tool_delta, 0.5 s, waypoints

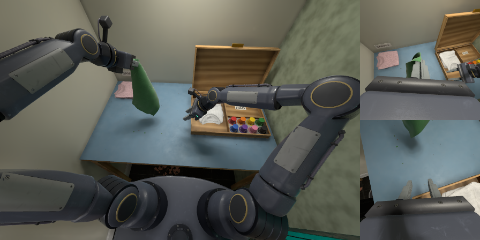R 37 579 436, -54 82 18, 31 0 95, 42. L -181 312 491, 30 64 71, 92 0 -39, 2. Base. Head 5 55. Camera 708, 0 82 57, 100 0 0

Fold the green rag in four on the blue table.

L500500500500500500499 B500500500 E499500
